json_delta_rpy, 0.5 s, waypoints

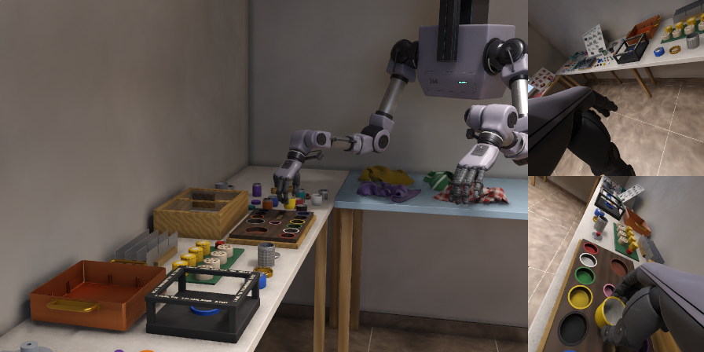R 584 -283 99, 0 0 -100, 97 23 0, 37, tips 15 21 124, 23 73 125, 5 72 125, -12 43 55, -28 40 51. L 592 425 246, 0 0 -100, -100 0 0, 96, tips 15 12 123, 26 -105 124, 5 -106 125, -16 -106 122, -40 -102 103. Base. Camera 2035 1323 628, -63 -75 -20, -77 64 0

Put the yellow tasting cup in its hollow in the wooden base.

{"right": {"position": {"x": 9.4, "y": 38.1, "z": -11.8}, "rotation": {"roll": 0.1, "pitch": 0.1, "yaw": 2.3}, "grip": 0.23, "thumb": {"thumb_x": 1.0, "thumb_y": 8.7, "thumb_z": -1.2}, "index": {"index_x": 0.0, "index_y": -5.7, "index_z": -1.0}, "middle": {"middle_x": 0.0, "middle_y": -2.9, "middle_z": -0.7}, "ring": {"ring_x": 0.2, "ring_y": -0.8, "ring_z": 0.5}, "little": {"little_x": 0.2, "little_y": 0.1, "little_z": -0.1}}, "left": {"position": {"x": 0.0, "y": 0.0, "z": -0.1}}, "base": {"forward": 0.1, "left": -0.1, "turn_left": 0.0}}
